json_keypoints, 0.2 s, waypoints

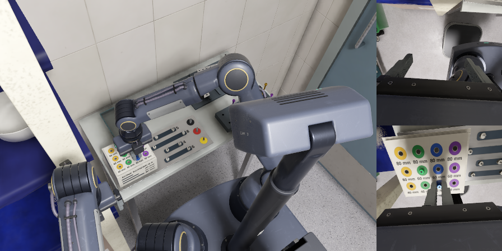R 378 129 970, -4 0 -100, 1 -100 0, 9. L 191 313 1123, 0 0 -100, 0 -100 0, 110. Base. Camera -126 276 1944, 45 -31 -84, -52 -85 4
{"right": {"points": [382.8, 128.7, 1090.2, 378.0, 143.3, 970.3, 378.2, 114.3, 970.3]}, "left": {"points": [191.0, 312.9, 1243.3, 190.8, 247.9, 1123.3, 190.8, 377.9, 1123.3]}, "base": [0.0, 0.0, 0.000]}

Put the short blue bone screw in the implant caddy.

{"right": {"points": [382.8, 128.4, 1085.0, 378.1, 138.6, 965.1, 378.3, 118.6, 965.0]}, "left": {"points": [190.9, 312.6, 1243.3, 190.8, 247.8, 1123.2, 190.7, 377.8, 1123.4]}}
